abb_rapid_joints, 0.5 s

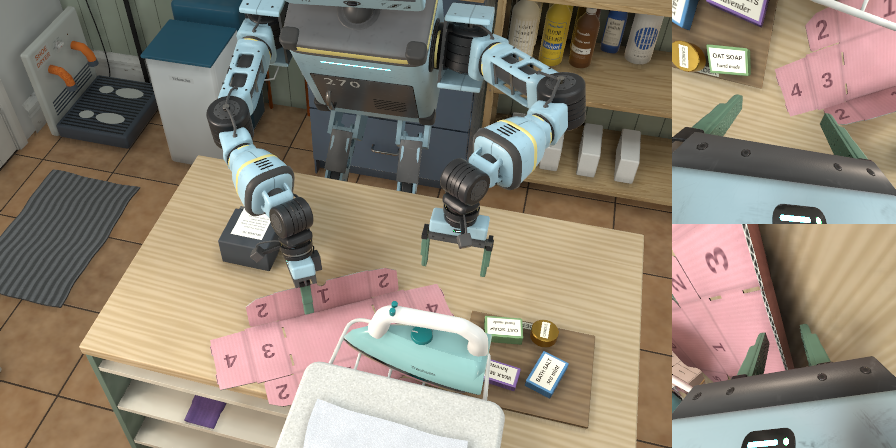R joints 114 2 -90 51 -103 66 -70, 690 13 32, 29 17 -94, -81 -48 -34, 45. L joints 139 46 -107 85 -83 80 -144, 614 316 152, 15 0 -99, 0 -100 0, 110. Torso joints 334. Base. Camera 1644 391 1363, -65 -20 -73, -26 96 -4
T_ROB_R: MoveAbsJ [113.9,2.2,-90.0,51.0,-103.0,65.8,-69.8], vmax, fine, tool0;
T_ROB_R: g_MoveTo 44.7;
T_ROB_L: MoveAbsJ [138.8,46.5,-106.8,84.6,-83.1,79.8,-143.6], vmax, fine, tool0;
T_ROB_L: g_MoveTo 109.7;
Set_torso [334.0];
Set_base [0.0,0.0,0.0];

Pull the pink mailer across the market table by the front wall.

T_ROB_R: MoveAbsJ [113.9,2.2,-90.1,51.1,-103.0,65.8,-69.8], vmax, fine, tool0;
T_ROB_R: g_MoveTo 0.0;
Set_base [0.0,-0.1,0.0];
